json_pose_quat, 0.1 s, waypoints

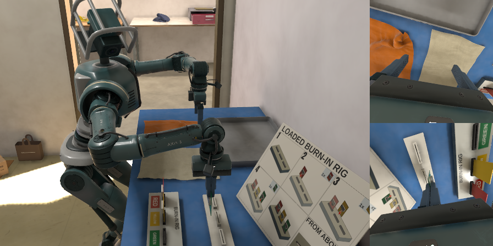R 396 -543 124, 1 0 -100, -100 1 -1, 0. L 412 -63 165, 0 0 -100, 0 -100 0, 110. Base. Camera 256 -1368 742, 7 90 -42, 100 -7 0
{"right": {"position": [0.396, -0.543, 0.124], "rotation": [0.002, -0.702, 0.712, -0.004], "gripper": 0.000}, "left": {"position": [0.412, -0.063, 0.165], "rotation": [0.000, 1.000, 0.000, 0.000], "gripper": 0.110}, "base": [0.000, 0.000, 0.000]}

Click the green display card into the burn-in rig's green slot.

{"right": {"position": [0.373, -0.553, 0.130], "rotation": [-0.003, -0.705, 0.709, -0.006]}, "left": {"position": [0.412, -0.063, 0.166]}}
